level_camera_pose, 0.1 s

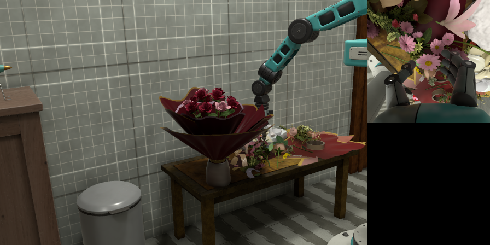R 337 499 1585, -1 100 0, -13 0 99, 50, tips 0 -33 122, 19 30 123, 0 32 124, -19 30 123. Camera 604, -1 25 97, 100 6 0
R584625646499600500487500599050t500500500i500500500m500500500r500500500

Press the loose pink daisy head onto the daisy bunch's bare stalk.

R584625646499600500487499599054t500498500i500504500m500502500r500504500
